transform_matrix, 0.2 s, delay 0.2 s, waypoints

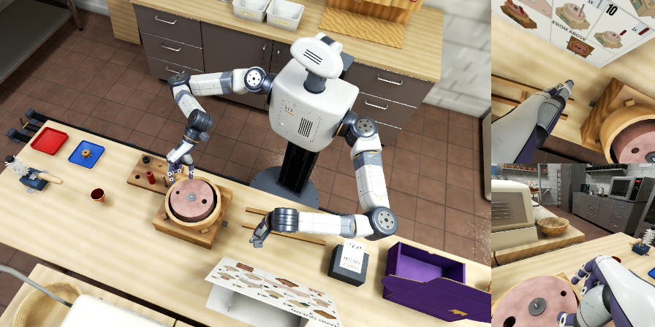R 546 -245 1055, 40 41 -82, 81 -57 12, 32, tips 15 15 125, 15 79 126, 7 44 74, -10 40 65, -21 39 59. L 534 35 1038, -16 -89 -42, -8 -41 91, 29, tips 56 -104 74, 27 -144 97, 5 -153 102, -18 -145 97, -39 -123 85. Base. Camera 937 243 2134, -46 -26 -85, -55 83 4
right matrix: 0.421 0.815 0.399 0.546 0.716 -0.568 0.405 -0.245 0.557 0.116 -0.822 1.055; gripper: 0.032; thumb: 0.015 0.015 0.125; index: 0.015 0.079 0.126; middle: 0.007 0.044 0.074; ring: -0.010 0.040 0.065; little: -0.021 0.039 0.059
left matrix: 0.984 -0.075 -0.161 0.534 -0.178 -0.414 -0.893 0.035 0.000 0.907 -0.421 1.038; gripper: 0.029; thumb: 0.056 -0.104 0.074; index: 0.027 -0.144 0.097; middle: 0.005 -0.153 0.102; ring: -0.018 -0.145 0.097; little: -0.039 -0.123 0.085
base: 0.000 0.000 0.000

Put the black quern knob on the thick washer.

right matrix: 0.149 0.945 0.292 0.539 0.868 -0.267 0.419 -0.288 0.474 0.191 -0.859 1.047; index: 0.015 0.080 0.125; middle: 0.007 0.043 0.073; ring: -0.010 0.040 0.066
left matrix: 0.984 -0.075 -0.161 0.534 -0.178 -0.415 -0.892 0.035 0.000 0.907 -0.422 1.038; thumb: 0.056 -0.103 0.075; ring: -0.018 -0.145 0.098
base: 0.000 -0.001 -0.001
